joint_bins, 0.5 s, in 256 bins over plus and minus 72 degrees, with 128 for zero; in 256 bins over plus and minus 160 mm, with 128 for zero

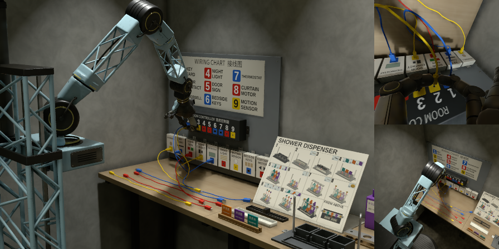R joints 28 38 37 107 -11 15 -77, 818 83 230, 44 30 -85, 1 94 34, 7, tips 0 -18 157, 30 127 154, 0 12 160, -30 126 155. Torso joints 511. Base. Camera -884 -1632 700, 69 70 -18, 71 -70 0

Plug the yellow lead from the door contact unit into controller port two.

126 129 126 125 128 130 130 0 128 128 128 128 128 128 128 128 128 128 128 128 128 128 128 128
